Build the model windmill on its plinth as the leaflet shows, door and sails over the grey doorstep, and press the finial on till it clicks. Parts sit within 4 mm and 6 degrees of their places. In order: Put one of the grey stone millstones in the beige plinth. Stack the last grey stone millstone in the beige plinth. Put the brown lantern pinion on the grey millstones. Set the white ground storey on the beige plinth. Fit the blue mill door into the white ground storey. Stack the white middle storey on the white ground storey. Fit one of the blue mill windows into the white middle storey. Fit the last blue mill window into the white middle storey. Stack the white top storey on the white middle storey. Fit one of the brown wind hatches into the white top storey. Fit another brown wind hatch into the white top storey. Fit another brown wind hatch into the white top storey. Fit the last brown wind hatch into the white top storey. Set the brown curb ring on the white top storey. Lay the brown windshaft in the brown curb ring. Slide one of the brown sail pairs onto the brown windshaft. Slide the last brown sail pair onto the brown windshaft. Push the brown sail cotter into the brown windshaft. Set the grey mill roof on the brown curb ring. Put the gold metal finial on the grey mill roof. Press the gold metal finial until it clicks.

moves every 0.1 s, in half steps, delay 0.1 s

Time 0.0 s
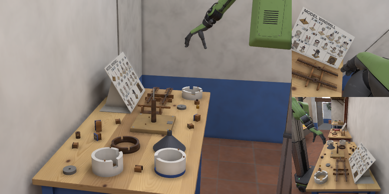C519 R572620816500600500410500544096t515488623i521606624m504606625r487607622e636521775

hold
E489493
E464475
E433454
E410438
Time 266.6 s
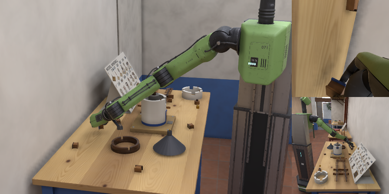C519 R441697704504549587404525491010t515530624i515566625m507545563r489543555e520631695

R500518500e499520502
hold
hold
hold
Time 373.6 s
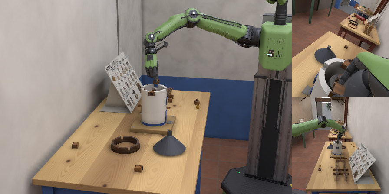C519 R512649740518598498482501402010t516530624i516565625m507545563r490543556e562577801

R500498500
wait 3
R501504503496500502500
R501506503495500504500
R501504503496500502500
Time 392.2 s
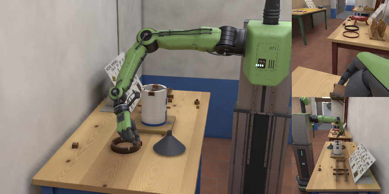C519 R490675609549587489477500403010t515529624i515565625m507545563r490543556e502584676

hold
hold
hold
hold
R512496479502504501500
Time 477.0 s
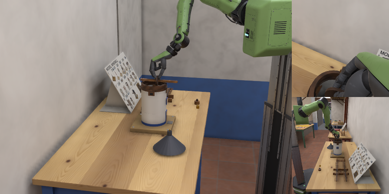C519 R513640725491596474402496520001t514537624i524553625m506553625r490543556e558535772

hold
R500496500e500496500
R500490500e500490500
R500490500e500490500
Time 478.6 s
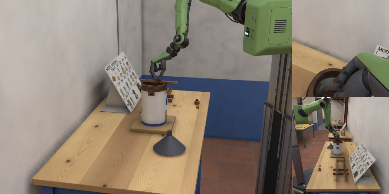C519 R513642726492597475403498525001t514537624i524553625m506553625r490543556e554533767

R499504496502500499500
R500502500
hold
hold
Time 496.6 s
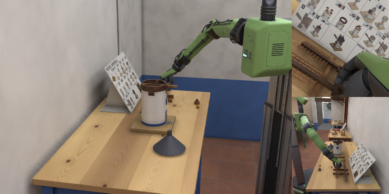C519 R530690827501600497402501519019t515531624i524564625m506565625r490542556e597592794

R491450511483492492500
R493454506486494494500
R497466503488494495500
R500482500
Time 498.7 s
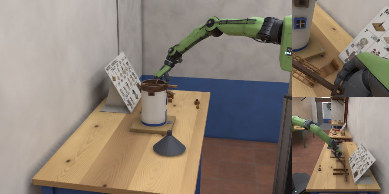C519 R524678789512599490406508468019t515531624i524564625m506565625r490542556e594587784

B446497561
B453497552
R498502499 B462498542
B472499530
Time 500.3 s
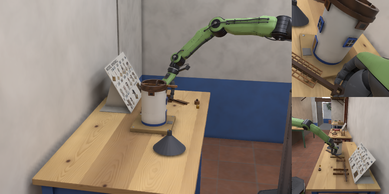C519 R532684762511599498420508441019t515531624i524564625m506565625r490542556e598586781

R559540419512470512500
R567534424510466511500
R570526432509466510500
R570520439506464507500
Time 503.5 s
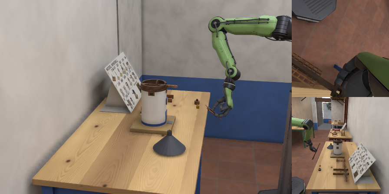C519 R588687721421561497550563441019t515530625i524564625m506564625r489543555e598586780

R446462499514494534500
R444458500514496534500
R443456502515498535500
R441452505518500534500
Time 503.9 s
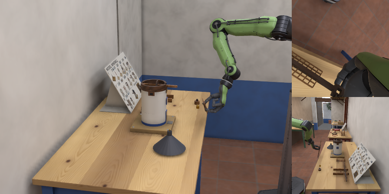C519 R575678720408539497535579450019t515530625i524564625m506564625r489543555e601589784

R442452508521502533500
R442450508522504531500
R442450508522506529500
R442448508525510528500t501517495m500493498
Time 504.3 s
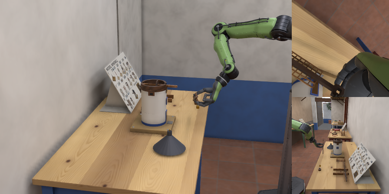C519 R563667722401516502514591462019t515530625i524564625m506564625r489543555e604595787

R444450509526514524500
R447452506528518516500
R450456500529520508500
R461468490527516498500
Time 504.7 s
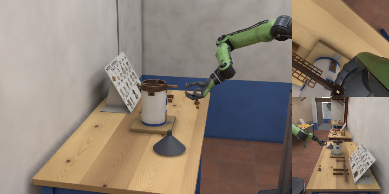C519 R551656724401498513495598480019t515530624i524564625m507564625r489543555e612615787

R471478481521512492500
R481488479516506489500
R489494480508502491500
R497496488504500495500
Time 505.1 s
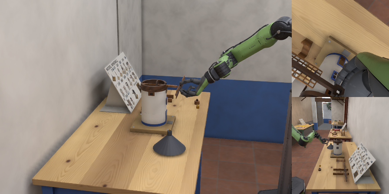C519 R544652720402500521499600497019t515530624i524564625m507564625r489543555e615632774

hold
hold
hold
R497500501499500502500
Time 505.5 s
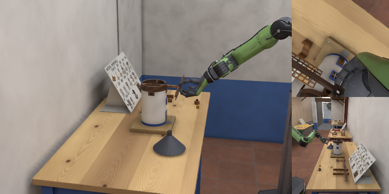C519 R544652719402501522501600498019t515530624i524564625m507564625r489543555e615634771

R493502501498498504500
hold
R497500501
R496500500
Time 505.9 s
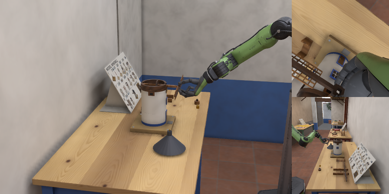C519 R543652719402500521500600498019t515530624i524564625m507564625r489543555e614633772

R493500501
R493500501
R493498501
R493498501502500501500
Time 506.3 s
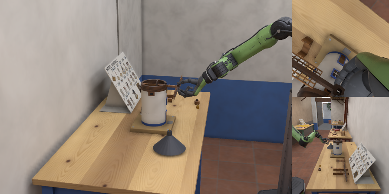C519 R542652719402500521499600498019t515530624i524564625m507564625r489543555e614633772

R493500501
hold
hold
hold
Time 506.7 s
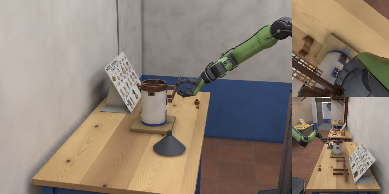C519 R540652720402499521499600499019t515530624i524564625m507564625r489543555e614633772

R495500502
R488500503
R483500504499500502500
R483500504
R483500504502500501500
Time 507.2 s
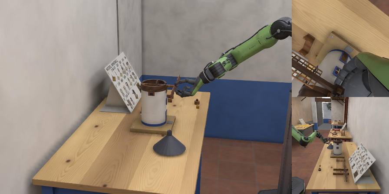C519 R538652720402498521498600498019t515530624i524564625m507564625r489543555e613632772

R483498504502500501500
R483500504
R483500504
R488500502500500500500
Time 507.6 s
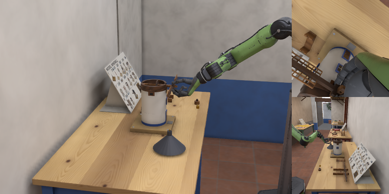C519 R534652721402497521497600499019t515530624i524564625m507564625r489543555e612632771

R493498501
hold
R500500500500500500500
hold
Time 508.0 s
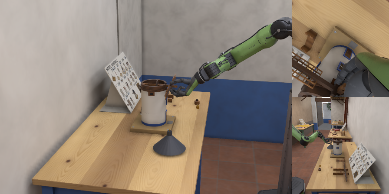C519 R532652721402497521497600499019t515530624i524564625m507564625r489543555e612632771

hold
Rt502512496i499493498m499494497
Rt501504499i500498499m500498499
Rt500499500i500501500m500501500
Rt500498500i500502500m500503500
Rt500497500i500503500m500504500
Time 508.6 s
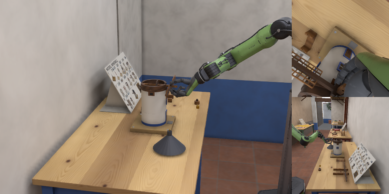C519 R532652721402497521497600499021t515529625i524565625m507565625r489543555e612632771

Rt500496500i500504500m500504500
Rt500491500i500509500m500508500r500498504
Rt500493500i500507500r501497506
Rr501498508
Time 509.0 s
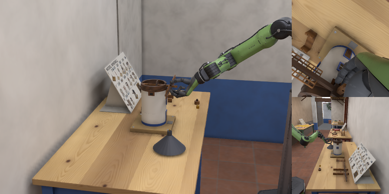C519 R532652721402497521497600499031t515524625i524570625m507570625r489543556e612632771

hold
Rr500500504
Rr500500503
hold
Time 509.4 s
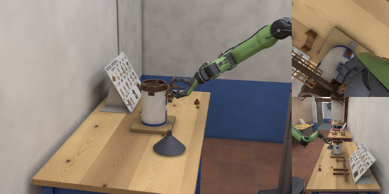C519 R532652721402497521497600499040t515519625i524574625m507575625r490541564e612632771

hold
hold
R504498500
R510498498
R519500495
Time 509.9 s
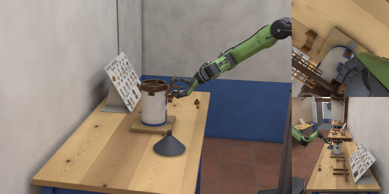C519 R533652721402497521497600499040t515519625i524574625m507575625r490541566e612632771

R529500493499500497500
R538498492499500497500
R541498491499498497500
R535498493499498497500
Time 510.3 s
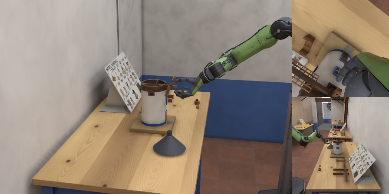C519 R540652720402499521499600499040t515519625i524574625m507575625r490541566e613632772

R528500495
R515500496498500499500
R505500498
hold
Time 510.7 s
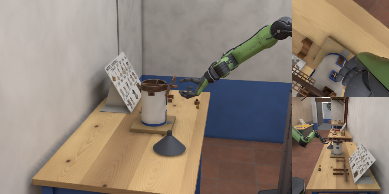C519 R544652719402500520500600498040t515519625i524574625m507575625r490541566e615633773

hold
R516494513503504499500t500499500i500501500m500501500
R535488526506508501500
R552472531505510504500i500501500
R555452528503510508500
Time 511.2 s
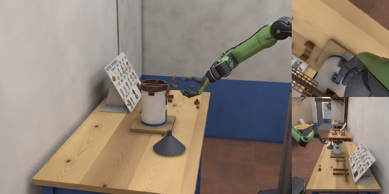C519 R548651722403500523500600500042t515519625i524575625m507576625r490541566e615632775

R531430513502512510500
R499414497502514510500
R483408484502508510500
R479412478502500510500
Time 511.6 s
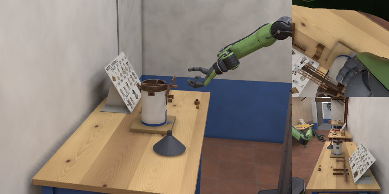C519 R555637725405493530494600502042t515518625i524575625m507576625r490541566e611627775

R474422476503494508500
R467438475503494503500
R463468480503496497500
R467494486503500493500
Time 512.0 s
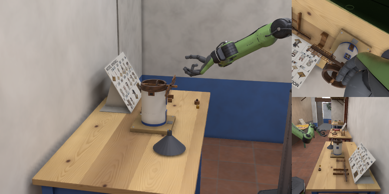C519 R549620720405489528489599503042t515518625i524575625m507576625r490541566e605626767

R482502492
R494500498501500498500
hold
R502500501
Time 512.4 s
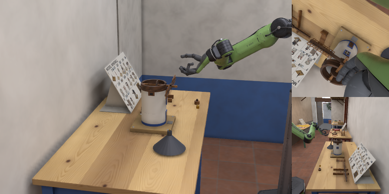C519 R544619717404492528493600505042t515518625i524575625m507576625r490541566e604628762

hold
hold
B502500498
B508500492
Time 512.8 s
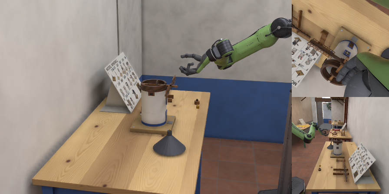C519 R545620717404492528493600505042t515518625i524575625m507576625r490541566e604628762

B517500483
B526499474
B534499465
R496502499 B542498458
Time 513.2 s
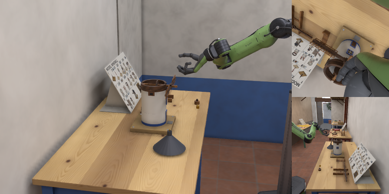C519 R541619720406492533493600505042t515518625i524575625m507576625r490541566e602628762

B549498451
B555497445
R498502499 B560497440
B565496435
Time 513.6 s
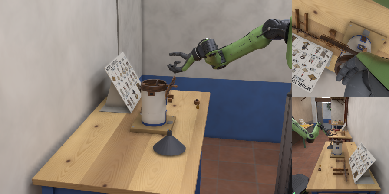C519 R529619730411492546494600506042t515518625i524575625m507576625r490541566e596628762

B568496432
B570495430
R500500502 B570495430
B570495430
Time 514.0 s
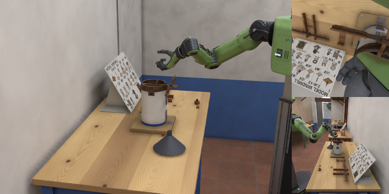C519 R515620745423492563495600507042t515518625i524575625m507576625r490541566e587628764

B569495433
B566496434
B562496439
B557496443
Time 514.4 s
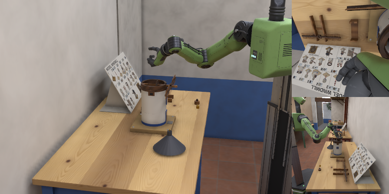C519 R503620764437492578497600508042t515518625i524575625m507576625r490541566e578628767

B552497449
B545498457
R502498499 B537498464
B529498470
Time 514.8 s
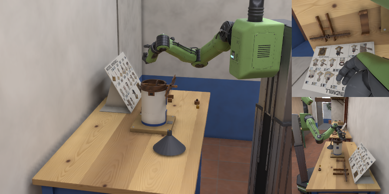C519 R498620780451492586498600509042t515518625i524575625m507576625r490541566e572628771

B521499480
B512499490
R501498497
hold
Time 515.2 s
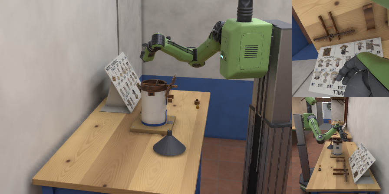C519 R495620787456492590499600509042t515518625i524575625m507576625r490541566e569628773

hold
hold
hold
hold
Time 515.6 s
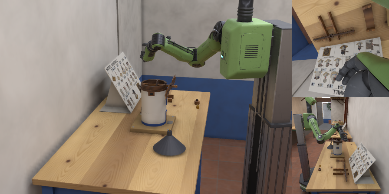C519 R496619787456492589499600508042t515518625i524575625m507576625r490541566e569628773

hold
hold
R498514505497502508500 B500500500
R492530512494506516500
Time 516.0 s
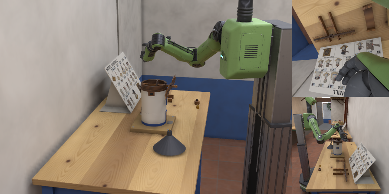C519 R496619787456492590499600508042t515518625i524575625m507576625r490541566e569628773

R489548520490508522500
R490560522488510527500
R492566526485510531500
R495568528484510532500
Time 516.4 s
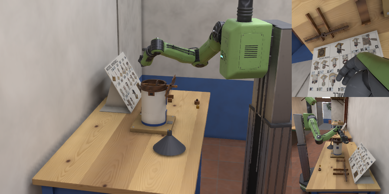C519 R494629791463492593484599502042t515518625i524575625m507576625r490541566e574628774

R498570529484512532500
R501570530483512530500
R501570532481510531500
R506570532481510531500
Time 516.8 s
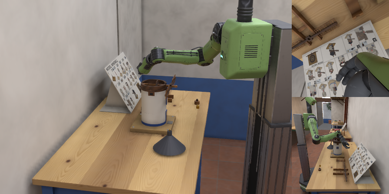C519 R494644798473496596461592493042t515518625i524575625m507576625r490541566e581627777

R511568534480510529500
R512564536478512530500
R514562535477512528500
R516560536477510528500
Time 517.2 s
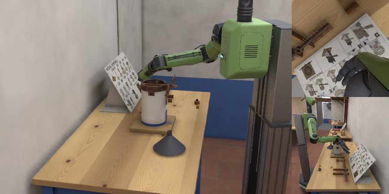C519 R497658806481506598441579484042t515518625i524575625m507576625r490541566e586623780

R519558537475510527500
R522554538475512527500
R524552539474512525500
R526546539473512523500
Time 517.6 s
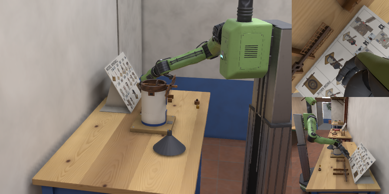C519 R501671815487520597425562477042t515518625i524575625m507576625r490541566e590618783

R526542539473512523500
R525536537471512522500
R527532536471512522500
R525526537470512520500
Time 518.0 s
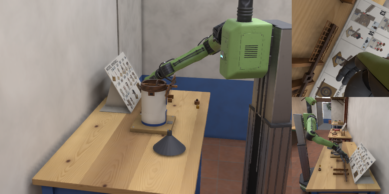C519 R506681823491538592414543474042t515518625i524575625m507576625r490541566e592612785

R525522535471514518500
R524516533470514516500
R520510530468514517500
R519506528467514515500
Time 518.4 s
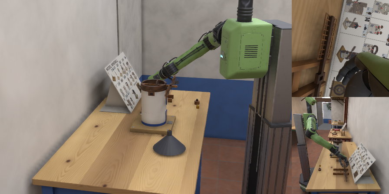C519 R511686831493557582407525475042t515518625i524575625m507576625r490541566e592605788

R516502526468514512500
R513498525468514512500
R510492522467516510500
R508488518467516510500
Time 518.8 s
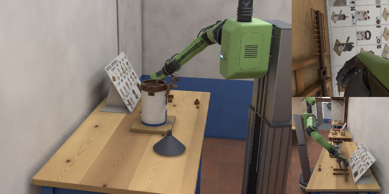C519 R514688836494574567403510480042t515518625i524575625m507576625r490541566e590598789

R504484514467516509500
R503480512466514507500
R498476510466514507500
R494472507467516504500
